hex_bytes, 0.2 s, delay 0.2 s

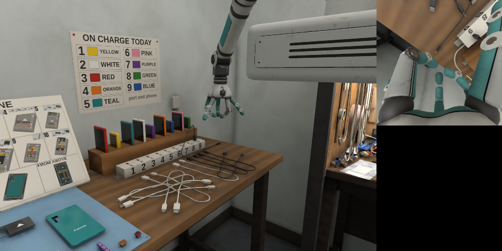R 135 225 1107, -3 100 -2, -58 0 81, 19, tips 0 -18 133, 113 -36 129, 10 14 133, -11 14 132, -113 -36 129. Base. Camera 354, 0 23 97, 100 1 0

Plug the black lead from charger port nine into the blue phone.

7FF7FC94B7F18017D3E01800800800800800800800800800800800800800800800800800800
